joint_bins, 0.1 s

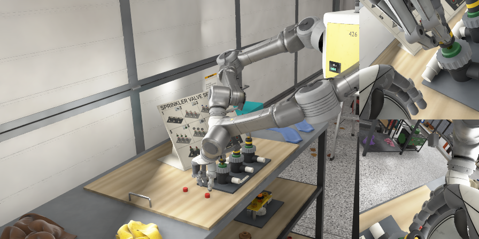R joints 47 57 -71 117 51 -43 19, 572 -138 133, 0 0 -100, 55 84 -1, 20, tips 15 30 134, 26 66 136, 7 66 136, -11 47 60. L joints 70 20 -86 67 100 -37 -36, 670 -70 63, 0 0 -100, -9 100 0, 33, tips 15 -26 134, 25 -75 135, 7 -76 136, -11 -43 71. Torso joints 842. Base. Camera 1190 1162 741, -32 -90 -30, -93 35 -7

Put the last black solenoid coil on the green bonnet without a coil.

127 127 128 127 127 129 127 12 128 128 128 128 128 128 128 128 128 128 128 128 128 128 128 128 128 128 128 82 128 128 128 128 128 128 128 128 128 128 128 128 128 128 128 128
